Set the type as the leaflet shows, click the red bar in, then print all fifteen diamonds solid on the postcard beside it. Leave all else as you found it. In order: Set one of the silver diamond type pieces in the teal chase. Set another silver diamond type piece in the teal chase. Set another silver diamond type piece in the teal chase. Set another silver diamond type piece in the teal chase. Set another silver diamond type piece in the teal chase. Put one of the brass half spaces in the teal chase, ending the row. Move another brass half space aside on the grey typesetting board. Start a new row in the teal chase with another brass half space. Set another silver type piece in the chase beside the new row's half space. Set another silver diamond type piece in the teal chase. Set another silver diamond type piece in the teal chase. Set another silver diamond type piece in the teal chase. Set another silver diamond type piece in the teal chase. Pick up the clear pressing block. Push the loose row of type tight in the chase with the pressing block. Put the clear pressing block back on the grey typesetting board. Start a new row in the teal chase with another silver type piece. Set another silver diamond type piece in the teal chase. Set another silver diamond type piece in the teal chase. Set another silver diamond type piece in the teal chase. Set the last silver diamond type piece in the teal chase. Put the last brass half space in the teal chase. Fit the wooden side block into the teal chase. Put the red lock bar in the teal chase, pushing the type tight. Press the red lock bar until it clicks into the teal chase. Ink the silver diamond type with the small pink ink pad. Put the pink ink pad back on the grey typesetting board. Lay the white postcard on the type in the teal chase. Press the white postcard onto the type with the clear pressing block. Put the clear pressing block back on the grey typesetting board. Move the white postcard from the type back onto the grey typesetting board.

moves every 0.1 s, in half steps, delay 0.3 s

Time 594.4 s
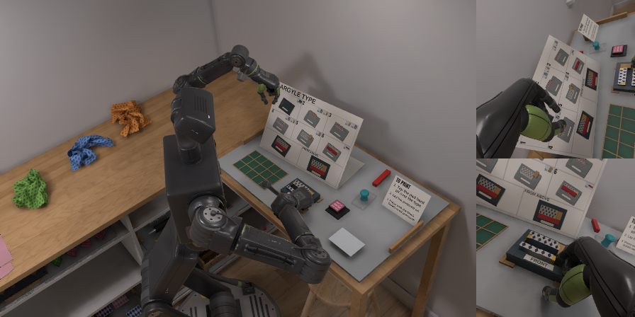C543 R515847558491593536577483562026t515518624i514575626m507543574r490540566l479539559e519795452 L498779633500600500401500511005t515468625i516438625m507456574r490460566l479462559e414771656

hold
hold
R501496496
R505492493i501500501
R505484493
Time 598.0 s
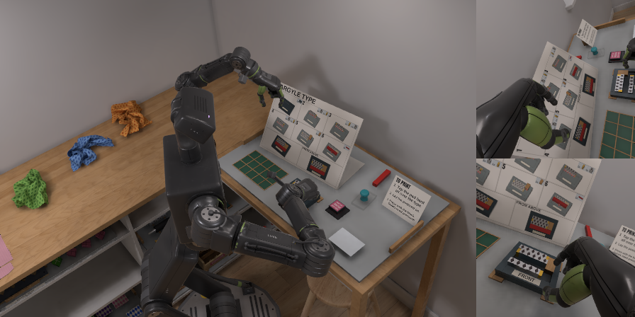C543 R520833556492593535578484561026t515518624i515575626m507543574r490540566l479539559e522781448 L502776622503600499401503511048t515496625i515409626m507456574r490460566l479462559e421765657

R504430398490506500500e457430408 L580524416489498472500e554464496
R505432393492506499500e440434407 L586530423489494472500
R505434391492506499500e427446401 L588532427487488472500
R504438389490506500500e418462405 L591540433487480476500
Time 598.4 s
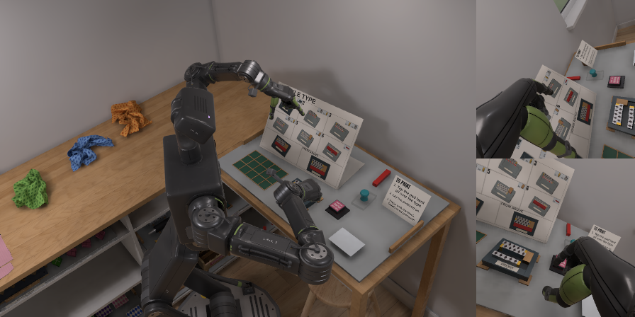C543 R521820539495596529581487557026t515518624i515575626m507543574r490540566l479539559e518771435 L516777605515599494402515511071t515512623i515394624m507456574r490460566l479462559e430759657

R507438391490506500500e409468411 L594540436488472478500
R506444389490506500500 L597548442489466484500
R504442389492506499500 L600550445490460488500
R502442390492506499500 L601548451491456494500
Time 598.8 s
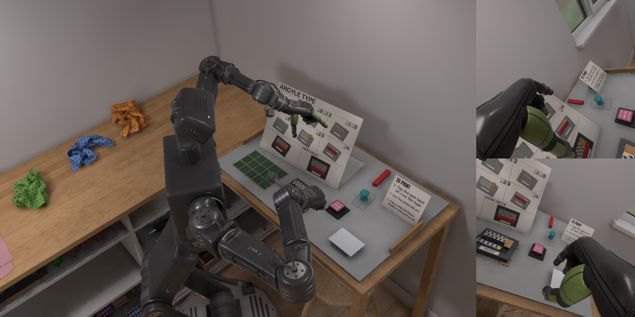C543 R523804513497597522584490554026t515518624i515575626m507543574r490540566l479539559e498758410 L538786587535593488406535498072t515512623i515394624m507456574r490460566l479462559e454750652

R504446387490506500500 L602554457490454502500
R504446386490506500500 L603560465489454508500e614522398
R504448387490506502500 L603562473488456514500e593526400
R504452387490506502500 L603566483487460517500e577534400
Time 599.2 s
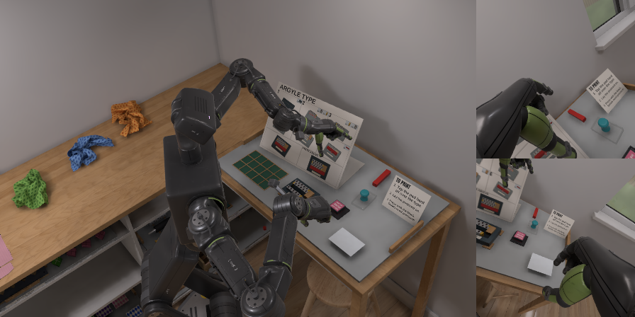C543 R524793490499599517586492550026t515518624i515575626m507543574r490540566l479539559e477760396 L560797575543590492413539469072t515512623i515394624m507456574r490460566l479462559e484752635

R504456387490506500500 L600570492483464519500
R503460392490506500500 L595574507484472521500
R504466398490506502500 L587574521486480521500
R503476406490506502500 L576578539487488519500
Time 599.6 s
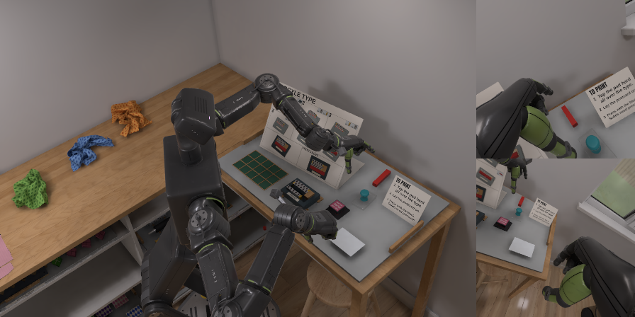C543 R526784468500599511588495546026t515518624i515575626m507543574r490540566l479539559e464764392 L579810569536593495422527444072t515512623i515394624m507456574r490460566l479462559e498757619

R502488420492506499500 L563580556489494516500
R499504441492506499500 L541570568492498512500
R499516464 L519556572495500507500
R499514482496502501500 L506540566e496520503
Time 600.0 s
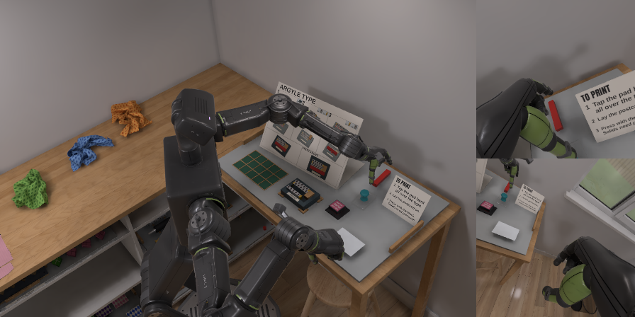C543 R527777443500600504591498542026t515518624i515575626m507543574r490540566l479539559e454769391 L599829573520597488429506430072t515512623i515394624m507456574r490460566l479462559e507772600

L497528551
L496514531
hold
hold
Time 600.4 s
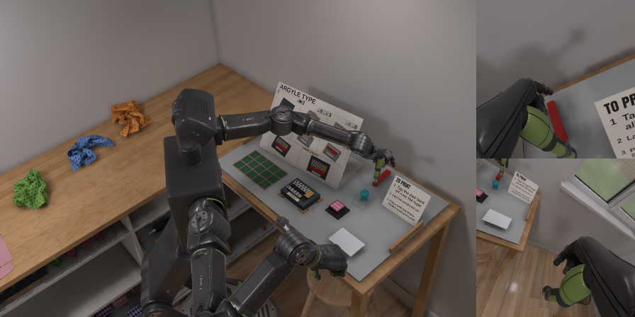C543 R527780436500600501592500540026t515518624i515575626m507543574r490540566l479539559e451770391 L603840584514598485429500430072t515512623i515394624m507456574r490460566l479462559e506777599

hold
hold
hold
R497496505 L497498505
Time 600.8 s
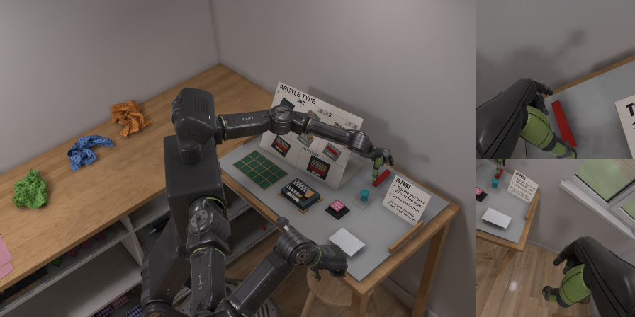C543 R527780436500600500592500540026t515518624i515575626m507543574r490540566l479539559e451770391 L603842588515598485429500430072t515512623i515394624m507456574r490460566l479462559e506778601

R497496507 L497498507
R497496507
hold
hold
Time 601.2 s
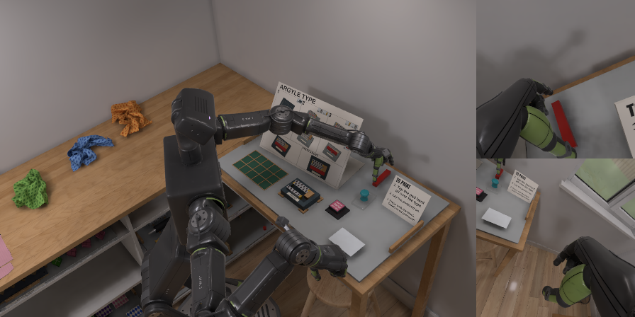C543 R527780436500600500592500540026t515518624i515575626m507543574r490540566l479539559e451769391 L603842589515598486429500430072t515512623i515394624m507456574r490460566l479462559e506778601

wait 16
L492506503
L491516504
L492522503
L496522503
L498520500
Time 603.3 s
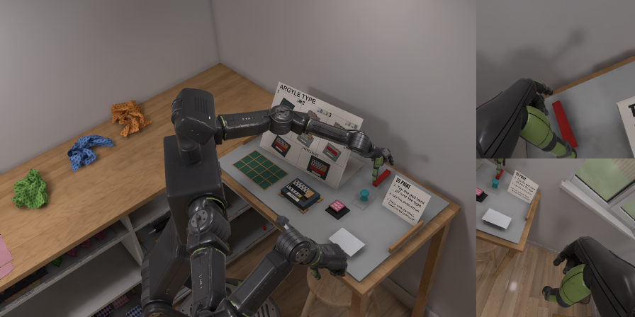C543 R527780437500600500592500540026t515518624i515575626m507543574r490540566l479539559e451769391 L603842589515598486429500430072t515512623i515394624m507456574r490460566l479462559e506778601

L498514500
L496506501
L496502503
L496500503
